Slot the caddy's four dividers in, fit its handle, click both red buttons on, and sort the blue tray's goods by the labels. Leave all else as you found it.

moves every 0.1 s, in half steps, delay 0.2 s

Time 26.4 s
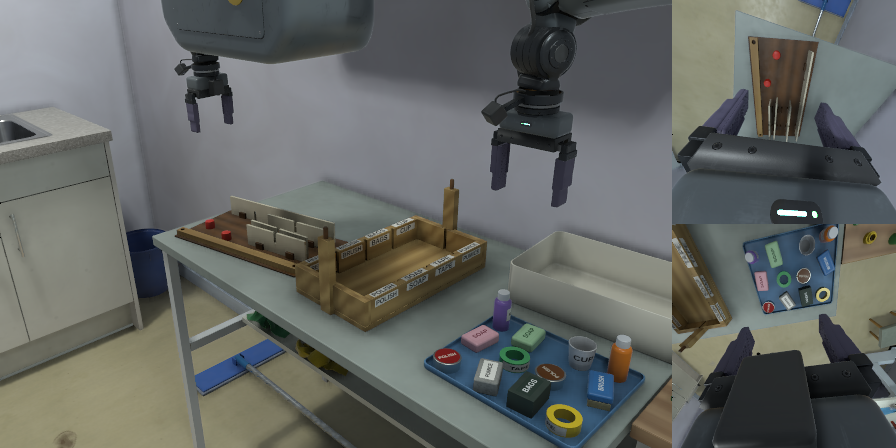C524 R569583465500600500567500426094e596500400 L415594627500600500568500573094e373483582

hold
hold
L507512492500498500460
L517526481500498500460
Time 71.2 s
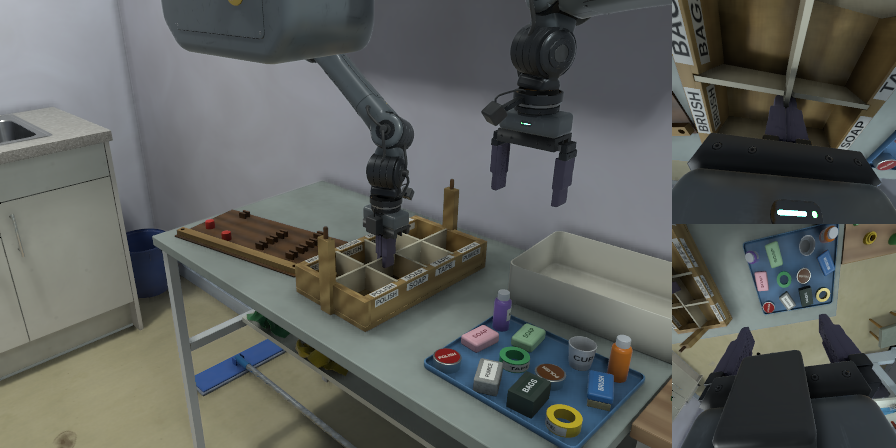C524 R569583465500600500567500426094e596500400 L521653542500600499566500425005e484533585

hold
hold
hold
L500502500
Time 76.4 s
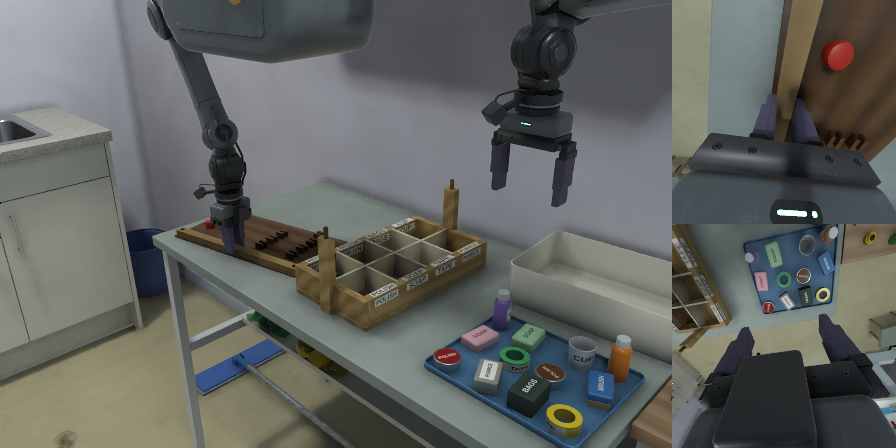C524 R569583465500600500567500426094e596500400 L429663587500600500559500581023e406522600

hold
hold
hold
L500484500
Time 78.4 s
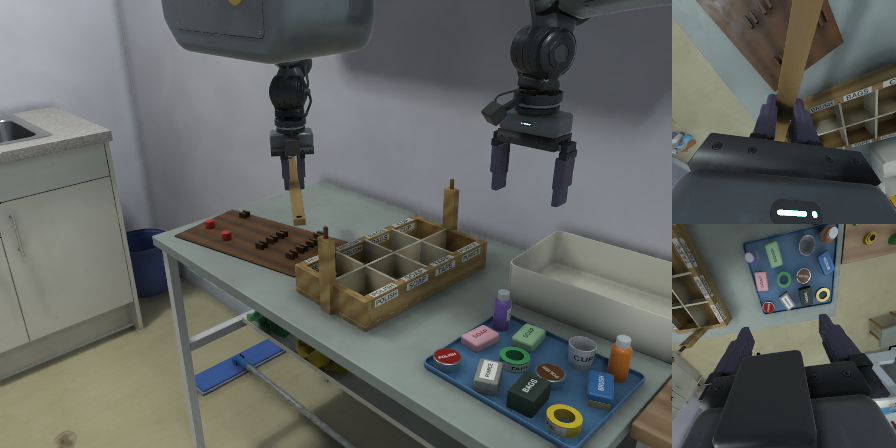C524 R569583465500600500567500426094e596500400 L475613568500600500600500501023e424510609

L598478459500550500500
L599488460500548500500
L598494459500546500500
L599496458500546500500e616498470
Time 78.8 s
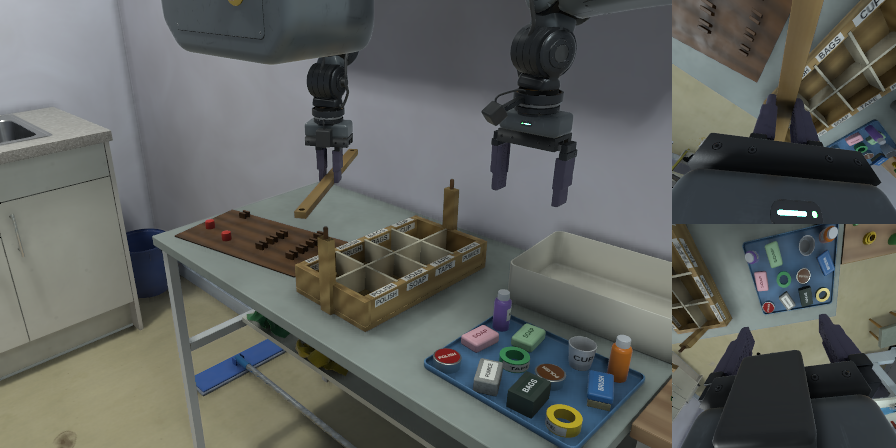C524 R569583465500600500567500426094e596500400 L497609559500600501593500464023e451512609

L599500458499546498500e618476464
L596504459499544498500e607474461
L585508465500540500500e584494458
L553520477500526500500e549510468
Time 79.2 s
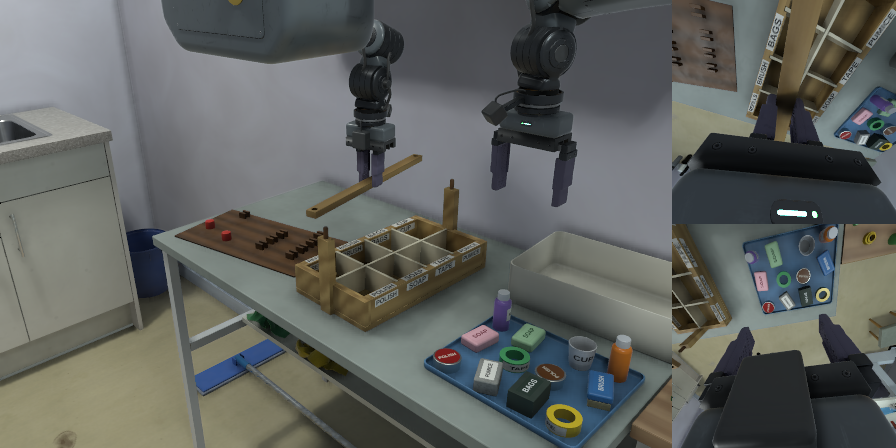C524 R569583465500600500567500426094e596500400 L518609550500600501575500434023e476509601

L523528492500512500500
L504520500
hold
L500500500
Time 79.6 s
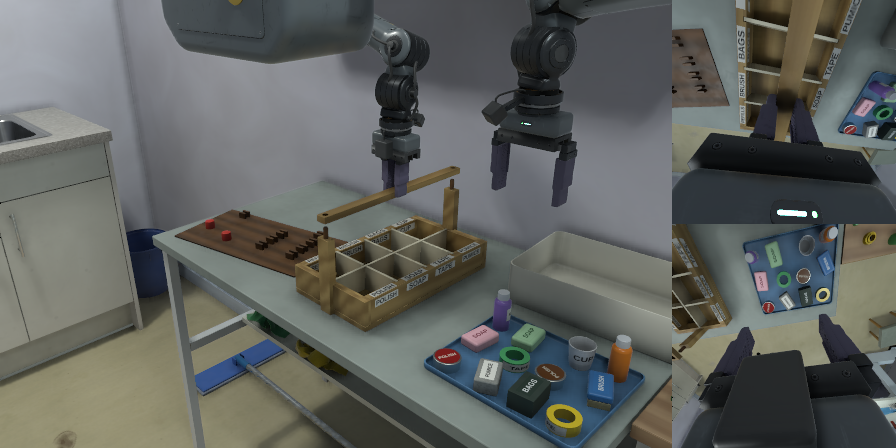C524 R569583465500600500567500426094e596500400 L526613547500600501566501425023e483512596

hold
hold
hold
hold
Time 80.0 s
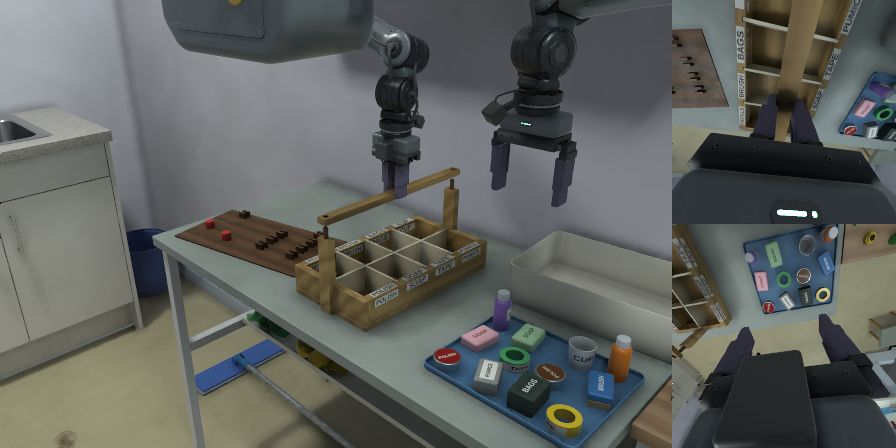C524 R569583465500600500567500426094e596500400 L526613547500600501566501425023e483512597

L498504501
L498508501
L500510500498500501500
L500508500
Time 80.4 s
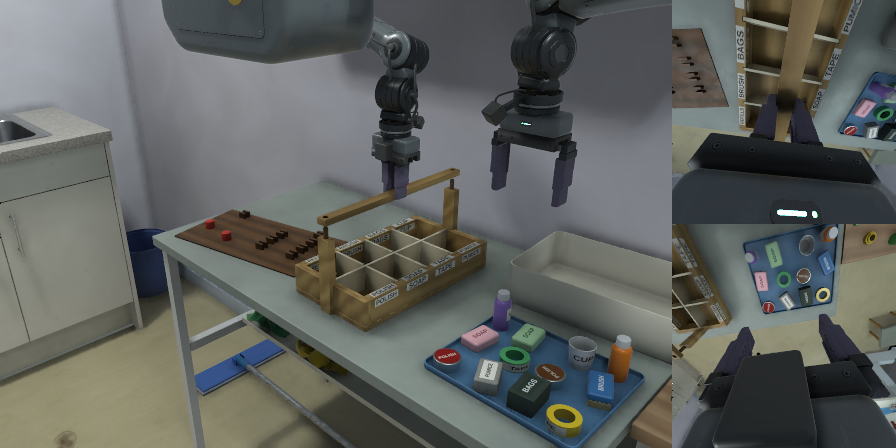C524 R569583465500600500567500426094e596500400 L526614547500600501566501425023e483512596

hold
L500502500
hold
L500500500
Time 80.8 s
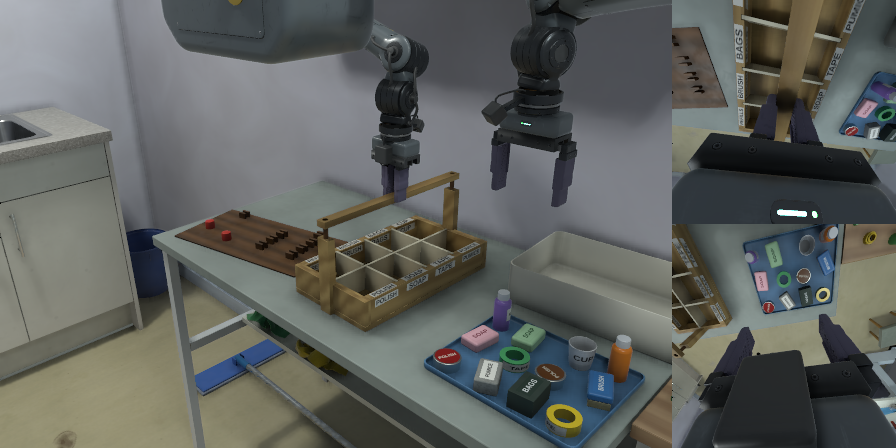C524 R569583465500600500567500426094e596500400 L526615547499600500566500425023e483513596

L500500500
L500506500
L500512500
L500518500499500498500
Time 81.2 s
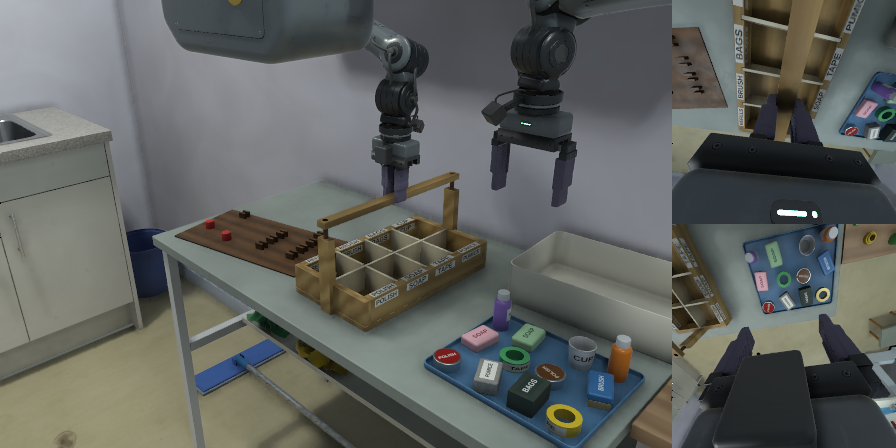C524 R569583465500600500567500426094e596500400 L526616547499600500566500425023e483513596

L500522500
L500522500
L500520500
L500512500
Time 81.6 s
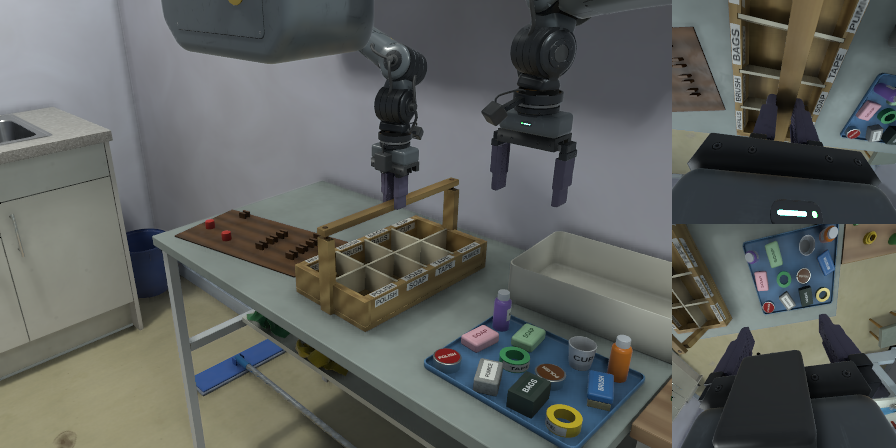C524 R569583465500600500567500426094e596500400 L526620547500600499566499425023e483516595

hold
hold
L500504500500500500510
hold
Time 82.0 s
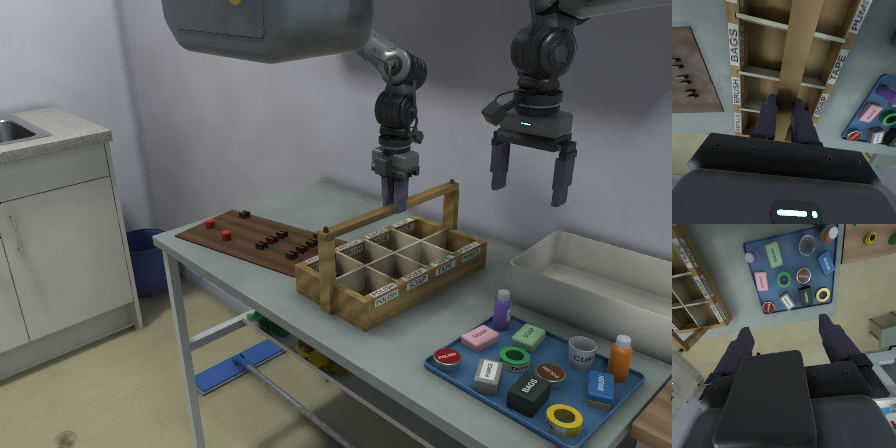C524 R569583465500600500567500426094e596500400 L526622547500600500566500425023e483517595

hold
hold
hold
hold
